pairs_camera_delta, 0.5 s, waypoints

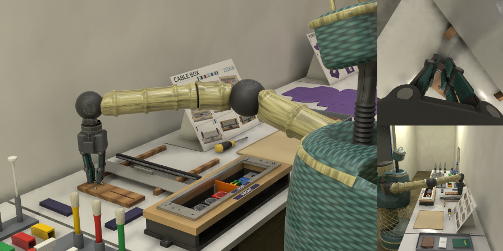R -293 159 1723, 2 95 30, 99 2 -14, 16. Base. Camera 698, -2 -95 -30

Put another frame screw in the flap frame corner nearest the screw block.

position x=+0 y=+1 z=+1 rotation rx=+0.1 ry=+0.0 rz=-0.2 grip=-16 | base forward=+0 left=+0 turn_left=+0.0
